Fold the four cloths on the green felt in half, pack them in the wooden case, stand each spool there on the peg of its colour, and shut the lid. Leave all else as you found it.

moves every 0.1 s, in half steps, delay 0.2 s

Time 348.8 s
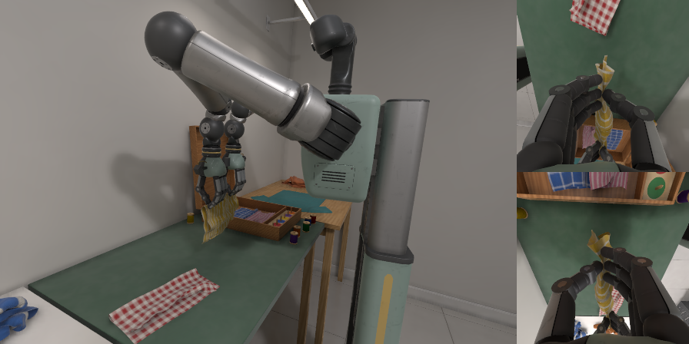C510 R478557483500600500594500465000t500491644i523506646m500509646r477506646e510461545 L463558445500600500407500536000t500508644i523490646m500491646r477493646e456460376

hold
hold
hold
hold
hold
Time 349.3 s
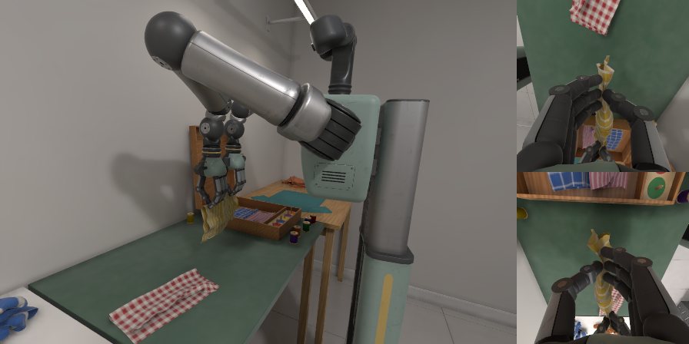C510 R478557483500600500594500465000t500491644i523506646m500509646r477506646e510461545 L463558445500600500407500536000t500508644i523490646m500491646r477493646e456460376

hold
hold
hold
R539454484 L537454485
R556426478e539436493 L556426478e536440474
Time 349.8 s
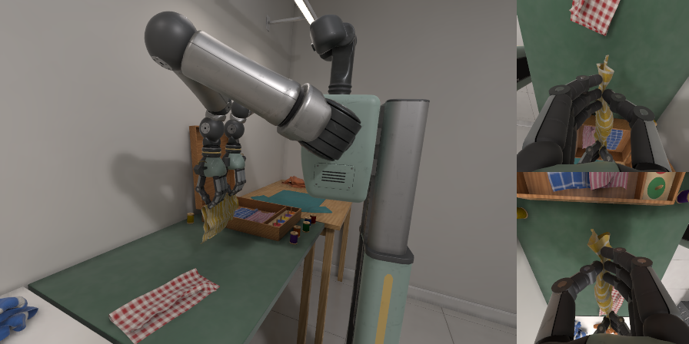C510 R478557483500600500594500465000t500491644i523506646m500509646r477506646e510461545 L463558445500600500407500536000t500508644i523490646m500491646r477493646e456460376

R483484507e511470486 L486484507e514472511
R410552535e469528484 L413552536e481528546
R472518512e489510497 L470518511e492510511
R569454476e528468506 L565454473e521468467
R527482491e507494501 L526482489i500499500e505492493
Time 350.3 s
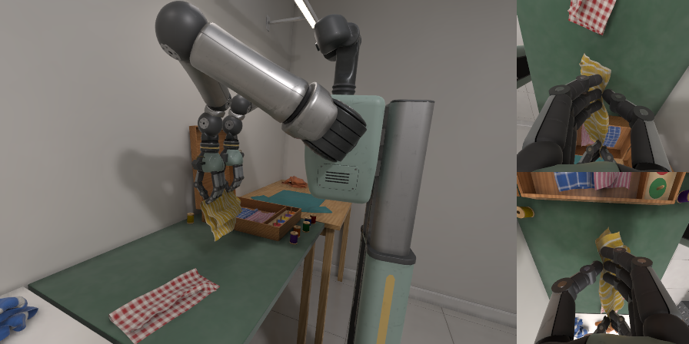C510 R475554484501600499594499465000t500491644i523506646m500509646r477506646e512455543 L461555446501600500407501536000t500508644i523490646m500491646r477493646e459455376

R439546525e467538492 L440546524e476538537
R479516511e487512497 L480516508e492514511
R565454478e528468506 L563456474e521468467
R520486492e505494502 L519486493
R429556528e463542490 L431554527
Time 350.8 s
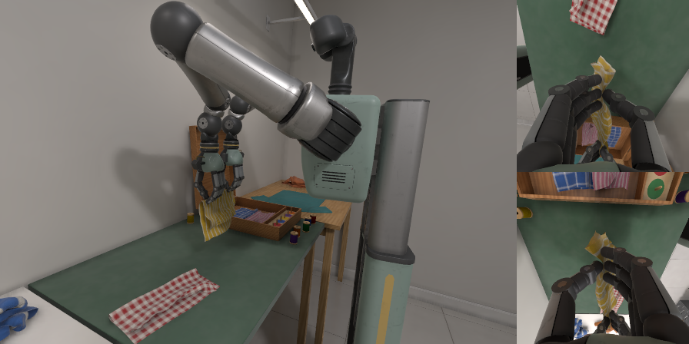C510 R478552483501600500594499465000t500491644i523506646m500509646r477506646e512455543 L464553445501600500407501536000t500508644i523489646m500491646r477493646e459455376

R445560524 L445558520
R517520498 L514522493
R545494483 L543494482
L529490487
R511496494
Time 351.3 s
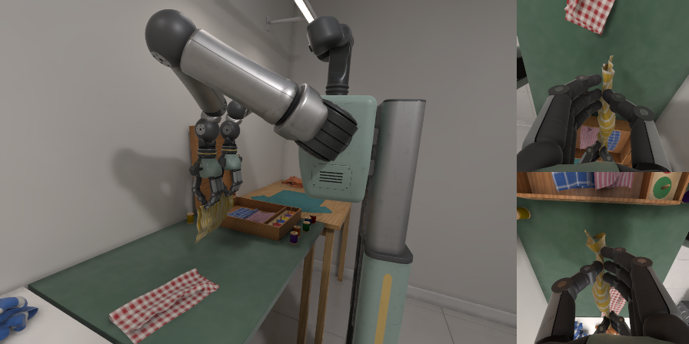C510 R476558484501600500594499465000t500491644i523506646m500509646r477506646e511458544 L461559446501600500407501536000t500508644i523489646m500491646r477493646e458458377

hold
R495502503 L495502503
hold
hold
hold
